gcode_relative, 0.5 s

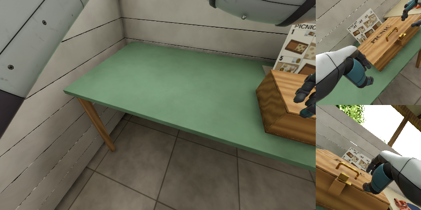R 600 -619 188, 68 -5 -73, 73 -5 68, 42, tips 21 27 153, 30 89 155, 6 89 155. L 568 -265 217, 0 0 -100, -93 38 0, 30, tips 21 -32 153, 30 -83 155, 6 -83 154. Base. Camera 252 24 440, 66 21 -72, 30 -95 0

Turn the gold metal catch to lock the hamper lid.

T1 G91 G1 X1.7 Y32.8 Z4.2 A1.1 B14.5 C0.1 S41.8
T2 G91 G1 X0.0 Y0.0 Z0.0 A0.0 B0.0 C0.0 S30.9
